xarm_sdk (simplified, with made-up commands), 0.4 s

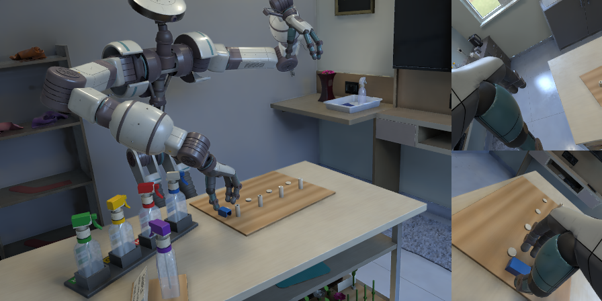R 659 -238 62, 0 0 -100, -3 100 0, 44, tips 22 26 153, 34 90 154, 9 90 154. L 544 365 467, 0 0 -100, -100 0 0, 119, tips 21 14 152, 30 -130 154, 6 -130 154. Base. Camera 1637 -1059 656, -72 63 -31, 68 73 -9
right.set_servo_cartesian([659.1, -237.7, 61.5, 179.9, 0.1, -178.0])
right.set_gripper_position(315)
right.move_thumb(21.6, 25.6, 153.4)
right.move_index(33.5, 90.4, 154.4)
right.move_middle(8.8, 90.0, 154.1)
left.set_servo_cartesian([544.5, 365.2, 467.4, 179.9, -0.1, -90.0])
left.set_gripper_position(850)
left.move_thumb(21.5, 13.7, 151.9)
left.move_index(29.9, -129.7, 153.6)
left.move_middle(5.8, -130.2, 154.5)
base.move(0.0, 0.0, 0.0)

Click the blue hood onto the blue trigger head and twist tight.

right.set_servo_cartesian([663.4, -236.9, 42.7, 180.3, -0.2, -180.6])
right.set_gripper_position(260)
right.move_thumb(21.6, 33.1, 152.4)
right.move_index(33.5, 87.2, 154.4)
right.move_middle(8.8, 87.8, 154.1)
left.set_servo_cartesian([544.2, 364.9, 467.8, 179.9, -0.1, -90.0])
